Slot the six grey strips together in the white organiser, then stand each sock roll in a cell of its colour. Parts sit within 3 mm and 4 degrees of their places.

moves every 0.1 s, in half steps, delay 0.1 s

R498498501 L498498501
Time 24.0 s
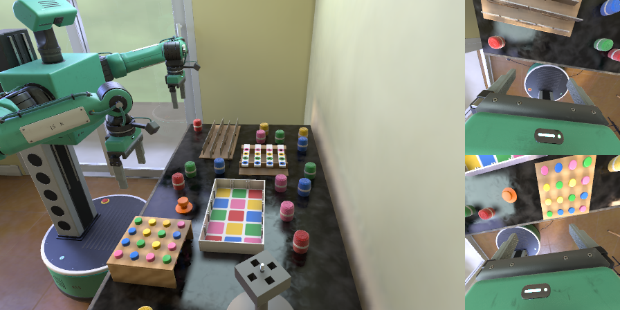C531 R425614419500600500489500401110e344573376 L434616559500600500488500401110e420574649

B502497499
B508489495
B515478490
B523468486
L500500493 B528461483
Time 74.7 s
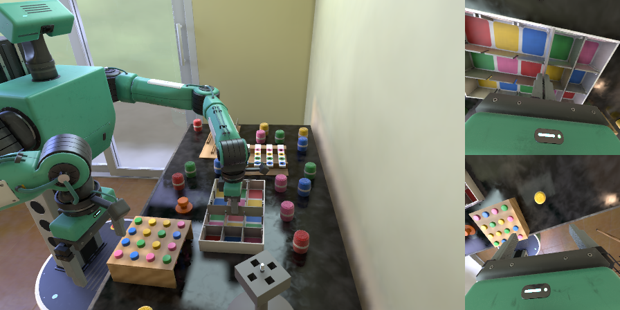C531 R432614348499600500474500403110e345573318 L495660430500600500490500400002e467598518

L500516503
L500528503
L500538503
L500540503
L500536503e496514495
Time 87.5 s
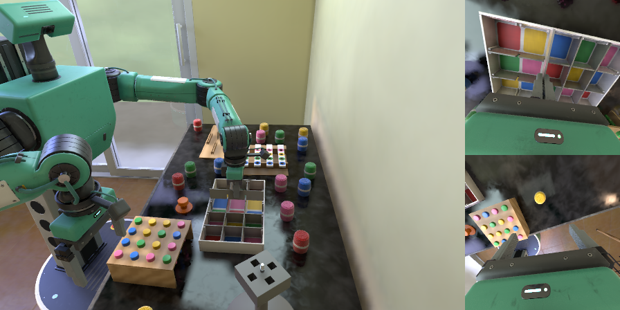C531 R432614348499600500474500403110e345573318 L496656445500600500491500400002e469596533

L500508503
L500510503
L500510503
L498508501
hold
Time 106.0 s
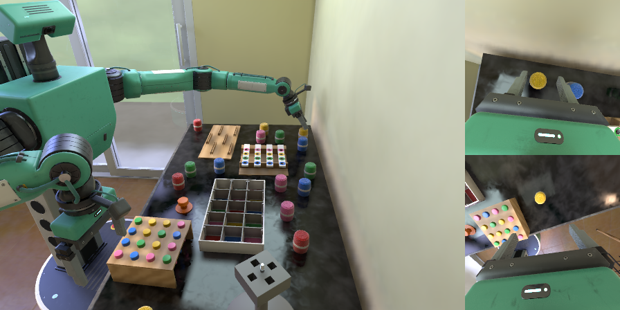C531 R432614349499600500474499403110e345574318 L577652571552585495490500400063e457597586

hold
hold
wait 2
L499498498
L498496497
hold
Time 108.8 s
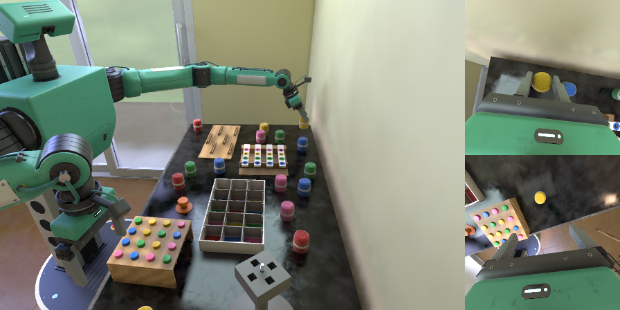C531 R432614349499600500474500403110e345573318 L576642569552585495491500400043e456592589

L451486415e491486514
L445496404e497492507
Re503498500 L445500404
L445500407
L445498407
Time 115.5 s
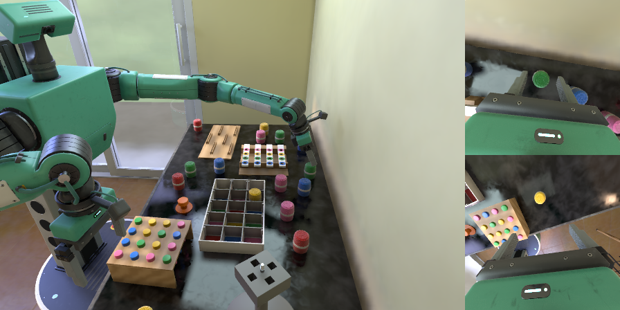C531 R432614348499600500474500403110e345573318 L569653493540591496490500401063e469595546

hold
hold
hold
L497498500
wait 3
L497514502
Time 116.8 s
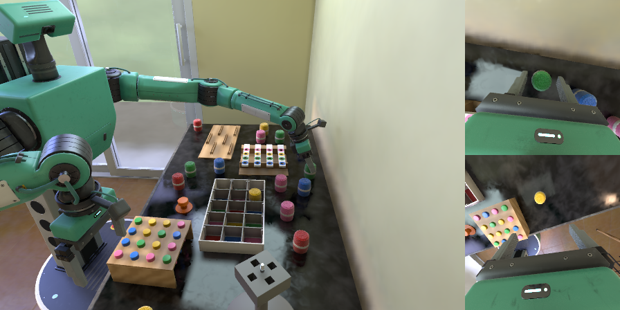C531 R432614348499600500474500403110e345573318 L569660493541591496490500401063e469599545

hold
L498498501500498500475
hold
hold
hold
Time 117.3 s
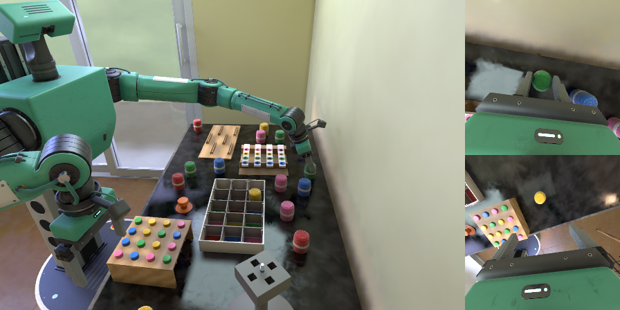C531 R432614348499600500474500403110e345573318 L569661493541591497491500400043e469600545

L497494502
L497470502
L497442502e504470499
L496420501e502458503
L492414496e501458502
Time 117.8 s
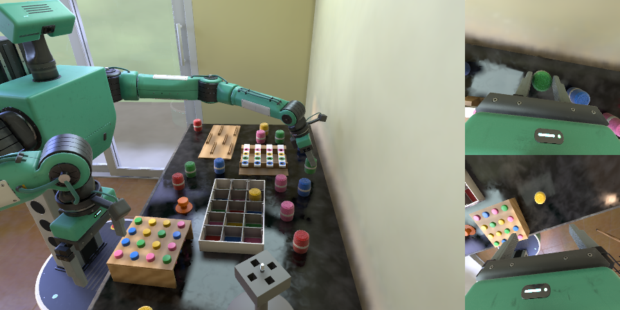C531 R432614348499600500474500403110e345573318 L569653493541591497491501400043e469596546

L478424476
L460442455
L442466436
L429488423
L426498415e501494477
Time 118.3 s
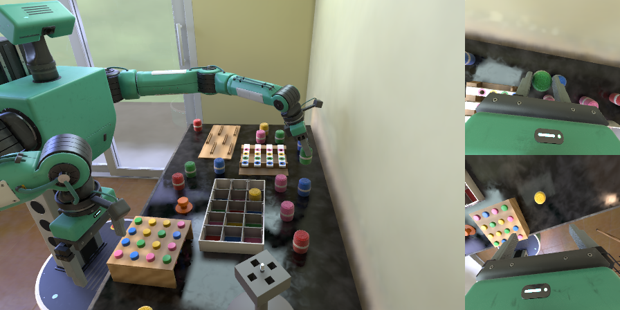C531 R432614348499600500474500403110e345574318 L559637481541591497491500400043e469588547

L427500417
L426498418
L427500419
L427498417
L426500415e500498446
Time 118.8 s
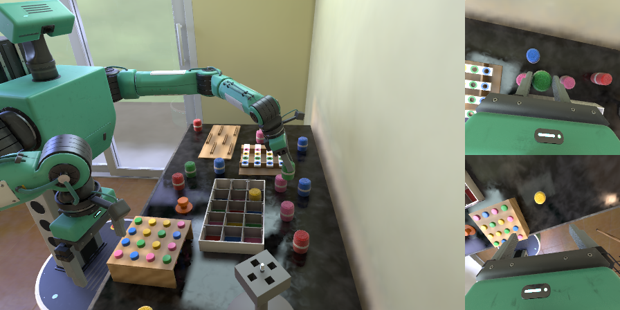C531 R432614348499600500474500403110e345573318 L542637460541591497491500400043e470587540

L429500418e498494442
L427498417e495498439
L427498419e493500436
L428502421e491500433
L435516426
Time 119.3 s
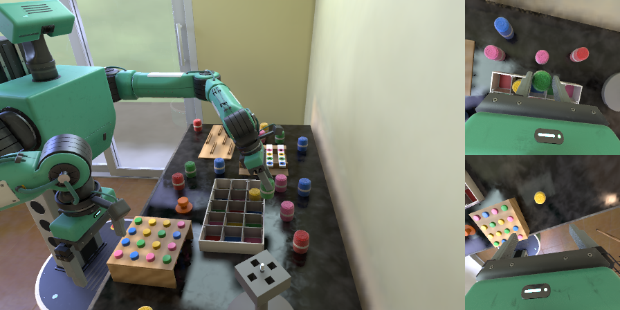C531 R432614348499600500474500403110e345573318 L521637433541591496491500400043e469586525

L446530438
L465540461
L485538486
L496522501
hold
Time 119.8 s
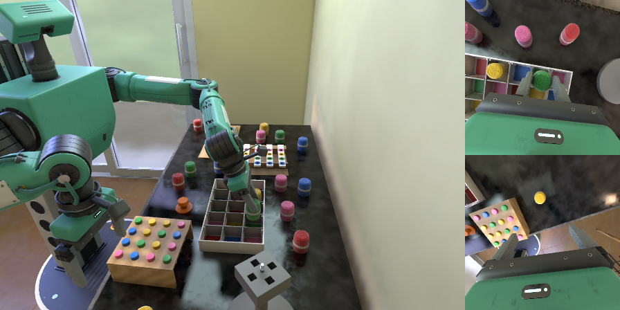C531 R432614348499600500474500403110e345573318 L511647421541591496491500400043e467590513

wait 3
L500498503
hold
L501498504
hold
hold
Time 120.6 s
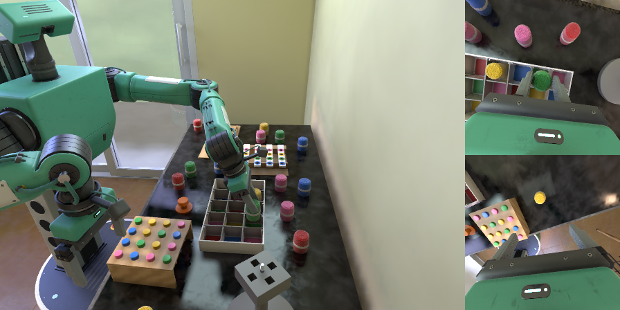C531 R432614348499600500474500403110e345573318 L511647422541591496491500400043e467591514

hold
L498518501
L498538501
L501548502
L501546502e496524491
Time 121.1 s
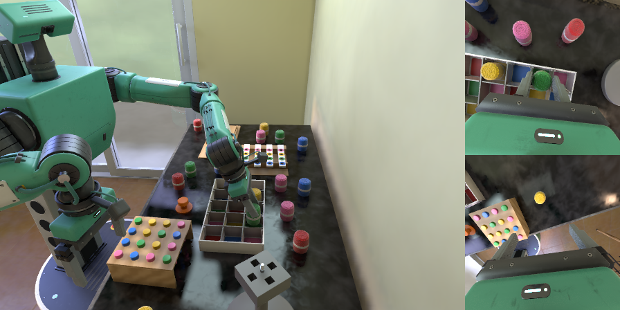C531 R432614348499600500474500403110e345573318 L511652422541591496491500400043e467594513

L498534501e497512492
L497520502e498508494
L497508502e498510497
hold
hold
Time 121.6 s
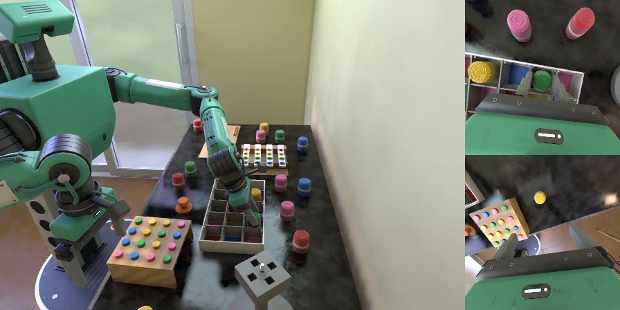C531 R432614348499600500474500403110e345573318 L511659422541591496491500400043e466597513

hold
L498500501500500500510
hold
hold
L500496503
L501484504
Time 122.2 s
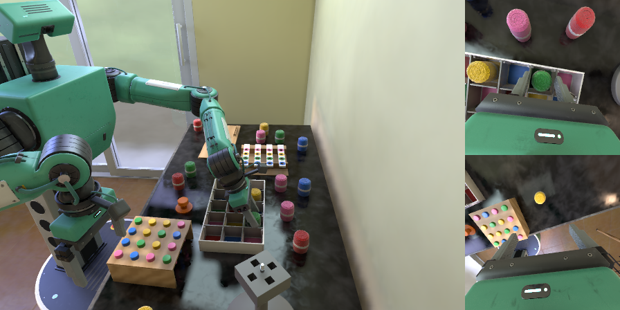C531 R432614348499600500474500403110e345573318 L511660422541591496491500400053e466597513

L502462506
L509452513500500500510
L521454522
L537466537
L556480553e507490534
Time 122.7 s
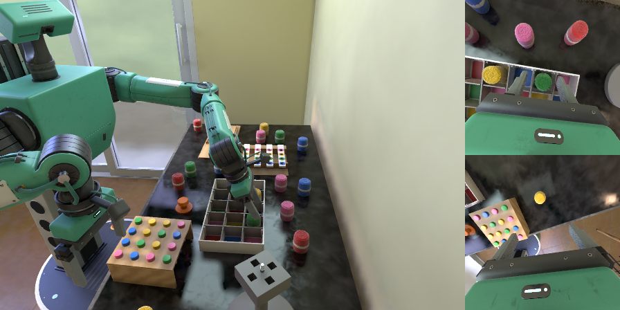C531 R432614348499600500474500403110e345573318 L514651424541591496491500400063e467594515

L568492567e508494541
L573496571e506498540
L577498573e504502539
L576498571e502506533
L575500574e503506528
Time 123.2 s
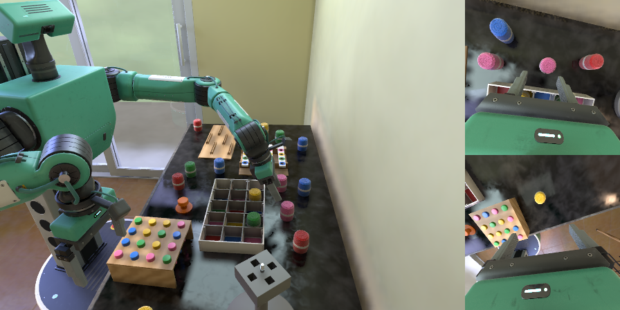C531 R432614348499600500474500403110e345573318 L532649441541591496491500400063e469592527

L575504574e501508522
L573508571e499512516
L570510566e499510506
L558510557e500508497
L543508543
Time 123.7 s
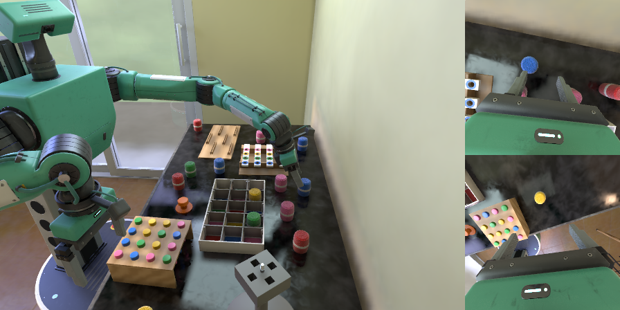C531 R432614348499600500474500403110e345573318 L552651461540591496491500400063e470594533

L523504525
hold
L500498503
hold
hold
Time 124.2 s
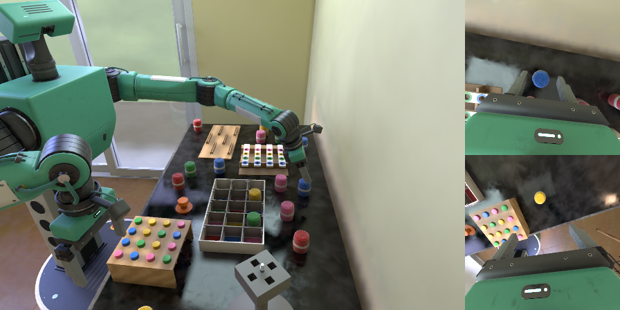C531 R432614348499600500474500403110e345573318 L559653467541591497491500400063e470594533

hold
hold
hold
L497498502
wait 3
L498514501
L498530501
L500536503
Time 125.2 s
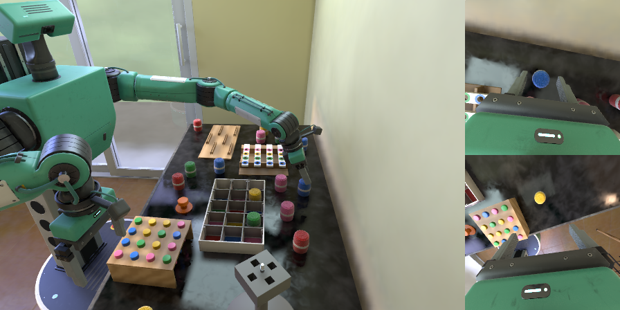C531 R432614348499600500474500403110e345573318 L558655467541591497491501400063e470595533

L499530506
L498516504
hold
hold
L498498501498500501475
hold
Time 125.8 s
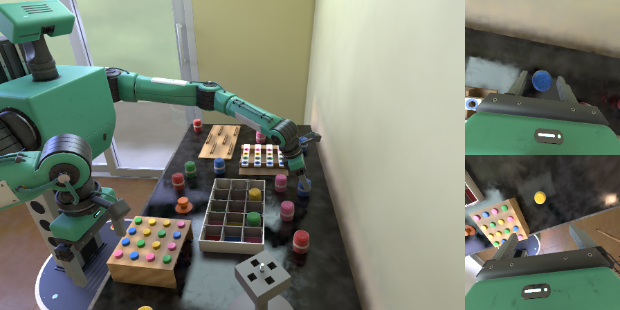C531 R432614348499600500474500403110e345573318 L559661467541591497491501400063e469599532

hold
hold
L497492502
L497470502
L498444501
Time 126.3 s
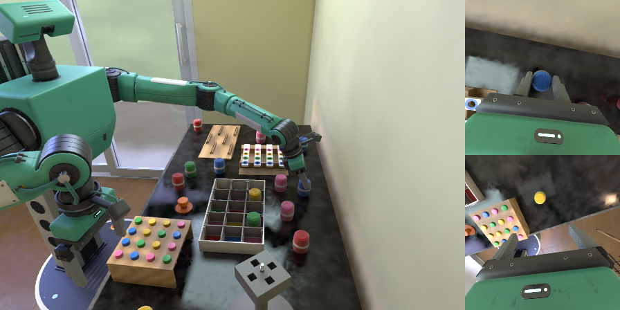C531 R432614348499600500474500403110e345573318 L559660467540592496491500400043e469599532

L497424502e503462500
L493416500e503458500
L478422486e500462500
L461438469e501468494
L442462451
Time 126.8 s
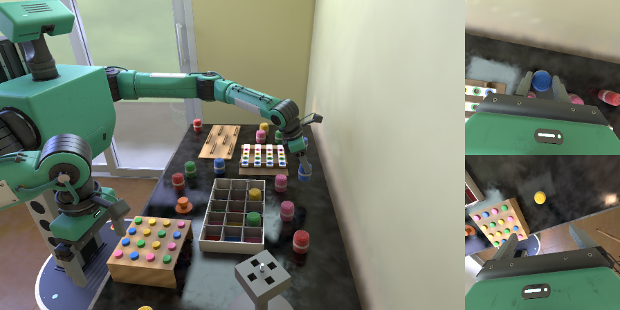C531 R432614348499600500474500403110e345572318 L557642465540591496491500400043e470589534

L424484436
L417494429
L418500431
L419500433e496498464
L418500431e497496458
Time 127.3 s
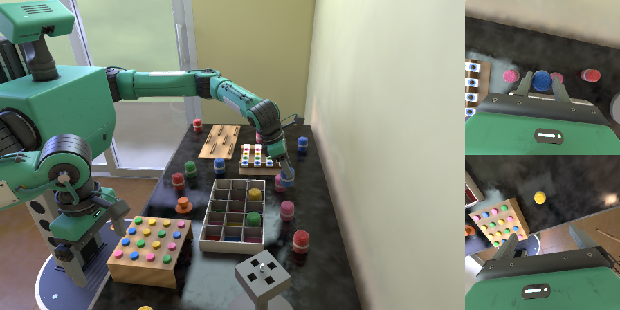C531 R432614348499600500474500403110e345573318 L538637448541591496491500400043e470586531

L417498429e493496456
L418500431
L418500431
L418496431
L418498434
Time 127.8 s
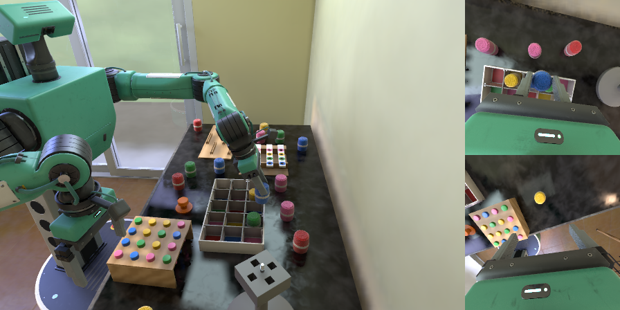C531 R432614348499600500474500403110e345573318 L516637427540591496491500400043e468585519

L419502433e483500436
L428522438e483506438
L440540452
L466546473
L489536491
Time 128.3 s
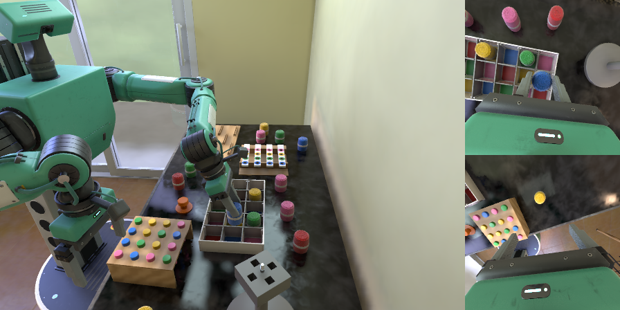C531 R432615348499600500474500403110e345573318 L496642410540591496491500400043e464587504

L496522501500502500500
hold
hold
hold
hold
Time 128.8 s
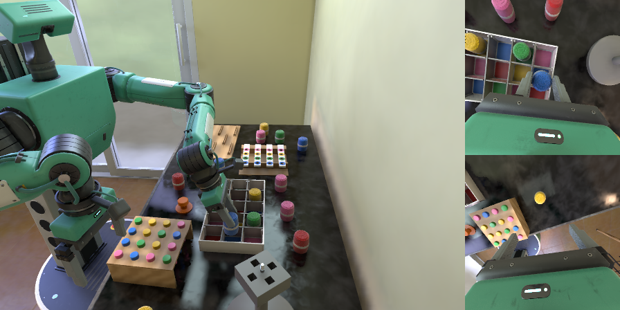C531 R432614348499600500474500403110e345573318 L494647408540591496490500400043e464591502

hold
hold
L502496503
hold
L500498503
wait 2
L498518501
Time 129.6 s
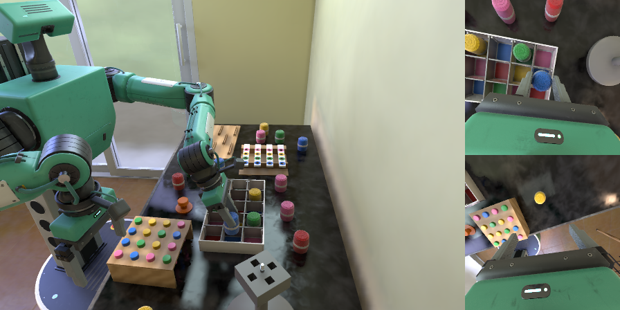C531 R432614348499600500474500403110e345573318 L495647408540591496490500400043e464590502

L498536501
L500544500
L500542500
L498534501e496516491
L500522503
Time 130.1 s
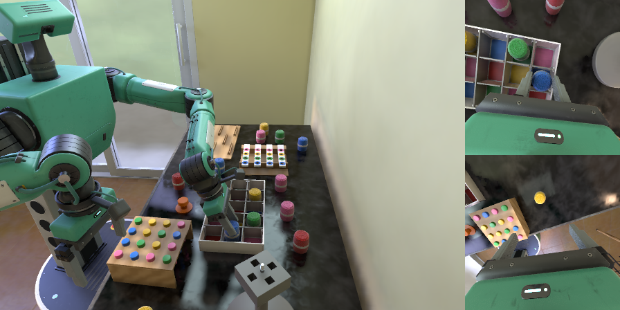C531 R432614348499600500474500403110e345573318 L495656408540591496490500400043e463596501

L500508503
hold
hold
L498498501500498500510
hold
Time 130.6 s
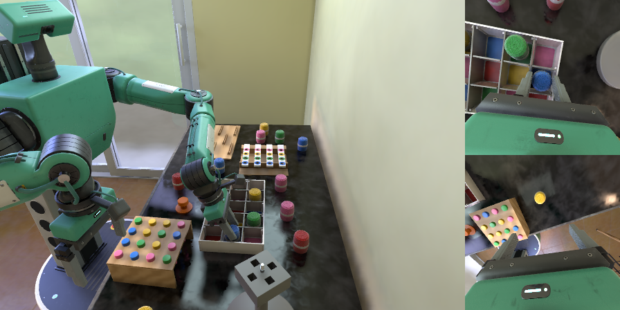C531 R432614348499600500474500403110e345573318 L495659408540591496490500400043e463597501

hold
hold
L498494504
L499474506
L503454508
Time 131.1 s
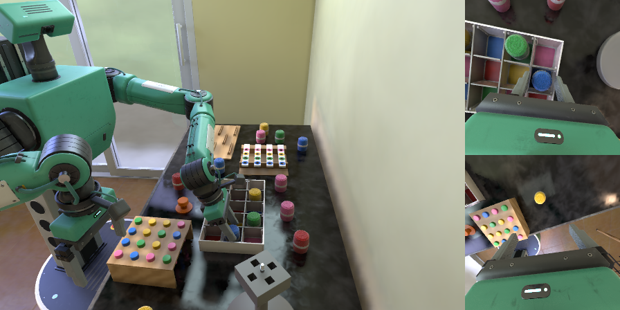C531 R432614348499600500474500403110e345573318 L495659408540591496491500400053e463597501

L508448519
L516454533500500500510
L526468550e516478543
L535480566500498500500
L543490580
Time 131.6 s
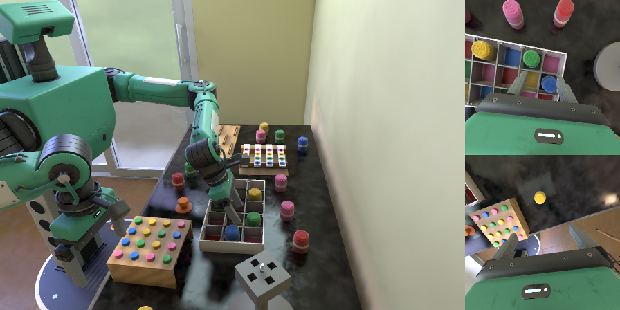C531 R432615348499600500474500403110e345573318 L500648417541591496491500400063e466591508

L549496588500498500500
L554500595500496500500e513500577
L552498596e510494579
L551498594500498500500
L552498596
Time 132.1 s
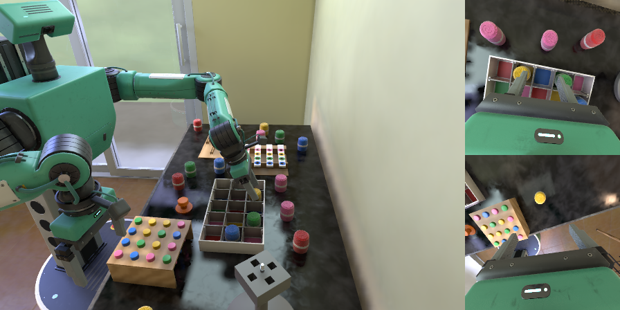C531 R432615348499600500474500403110e345573318 L513647441541591497493500400063e470589530

L554498595500496500500
L552498596e496500570
L551498594500498500500e494496566
L554498595500498500500e491498563
L554500595500496500500e491500556
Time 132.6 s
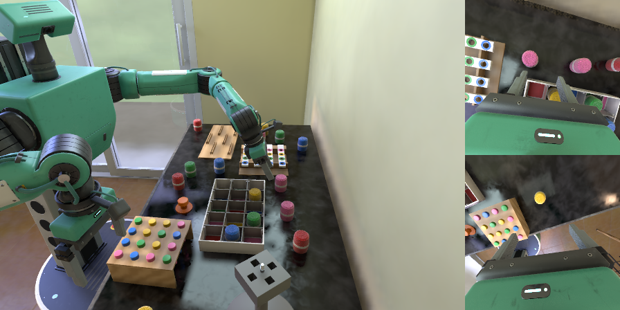C531 R432614348499600500474500403110e345573318 L528647467541591498496500400063e469589551

L554498595
L551498594500498500500
L551498594500496500500
L552502596e490500537
L554502595500496500500
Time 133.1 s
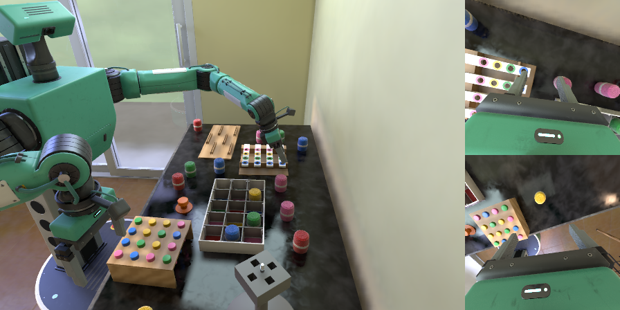C531 R432614348499600500474500403110e345574318 L542647493541591499499500400063e465590567

L554502595
L552506593500498500500
L552506596
L552506593499498498500e495506514
L552506593500496497500e497502507
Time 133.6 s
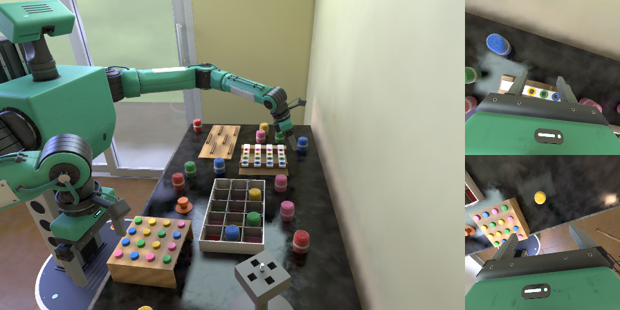C531 R432614348499600500474500403110e345573318 L557649520540592500501500400063e462592576

L550506590e500504503
L549510588500498500500e503510493
L545508583500498500500
L533504563
L520506542
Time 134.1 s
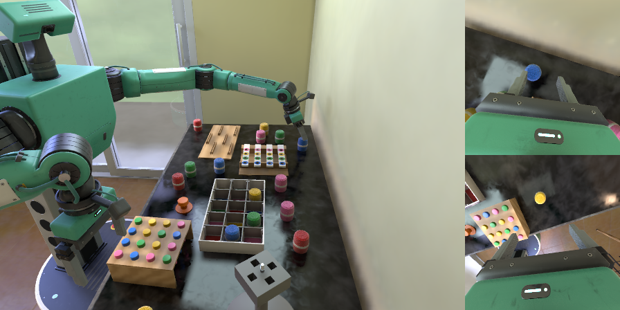C531 R432614349499600500474500403110e345573318 L570652544540592501503500400063e461593577

L511500519
L502498506
hold
hold
L498498501500498500500
L498500501
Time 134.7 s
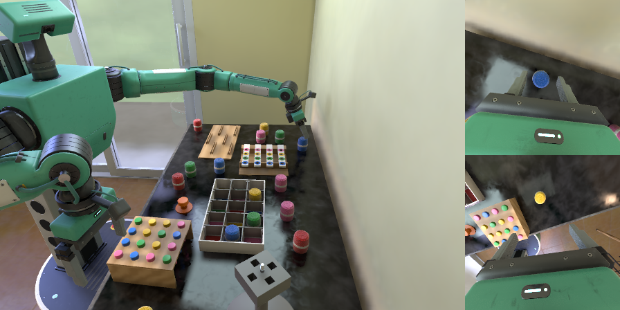C531 R432614349499600500474500403110e345573318 L572653548540591501503500400063e462594576

L498514501
L498530501
L498536501
L498532501
L497516502
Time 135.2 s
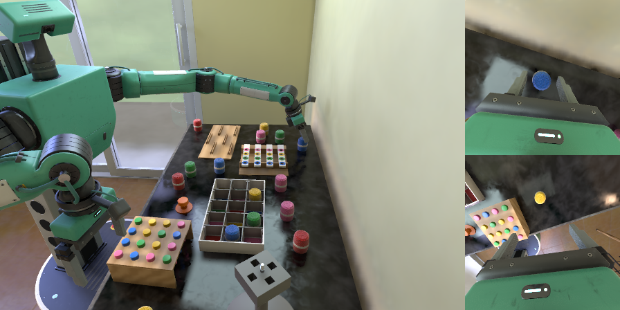C531 R432614348499600500474500403110e345573318 L572658548540592502504500400063e462597575

hold
L498498501
L498498501499500498475
hold
hold
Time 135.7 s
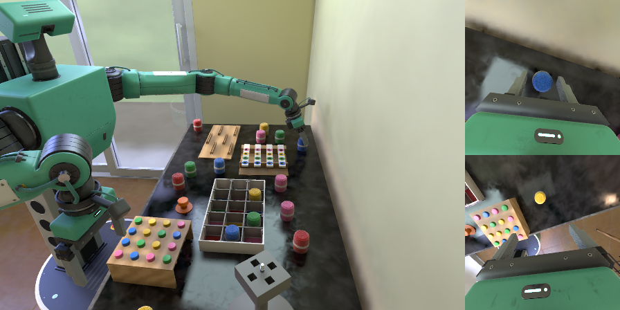C531 R432614348499600500474500403110e345573318 L572661548541591501504500400059e462598575

hold
L498494501
L498472501
L497444500
L497422500e501464502
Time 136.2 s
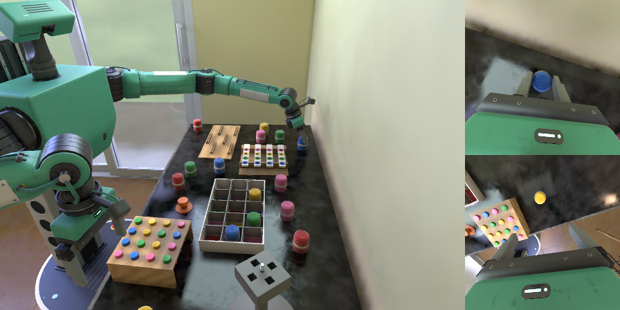C531 R432614348499600500474500403110e345573318 L572659548541591501504500400043e462597576

L495416496e504458499
L486420481501498502500
L475432462501496502500
L463456438500490500500
L453480421500482500500
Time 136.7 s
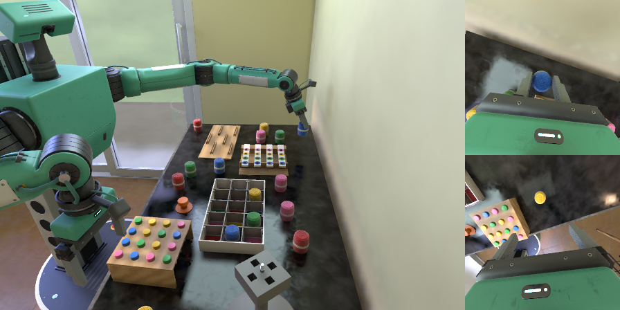C531 R432614349499600500474500403110e345573318 L570640545540591502505500400043e461587578

Re506500501 L448494411500480500500e509490479
L447498410500480500500e510492473
L446498408500482500500e513496466
L446498408498482501500e517498456
L445500407498482501500e516496451
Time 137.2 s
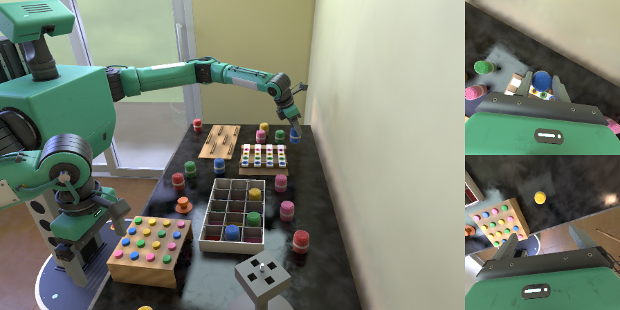C531 R432614348499600500474500403110e345572318 L557636520540591510523500403043e463585573

L447500410500482500500e516494447
L447498410500482500500
L444498409501482502500
L444498409498480501500
L446500411498478501500
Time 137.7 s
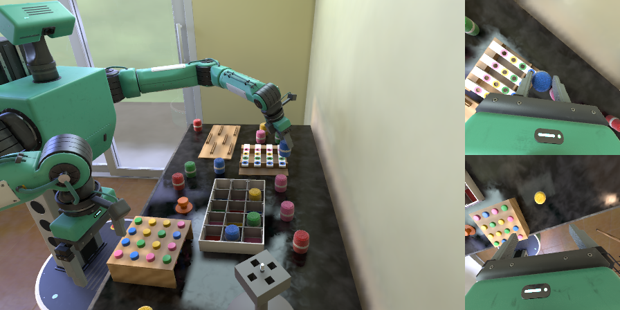C531 R432614348499600500474500403110e345573318 L543636493538591516539500408043e467583559

L447502410500478500500e510502419
L446506408500478500500e507498414
L446508411500480500500
L446508411500484500500
L447508410500488500500
